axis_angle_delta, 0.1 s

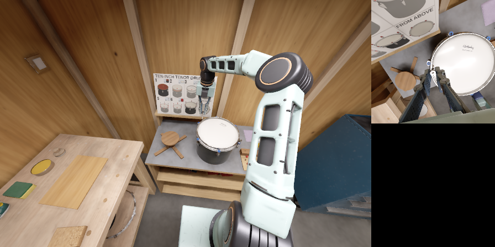R 610 99 313, -1 0 -100, -15 -99 0, 15. Base. Camera 1 144 809, 70 7 -71, 11 -99 0

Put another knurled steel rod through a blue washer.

position: 0.4 1.7 -1.4; rotation: 0.01 -0.10 1.00 5.0; gripper: 0.8
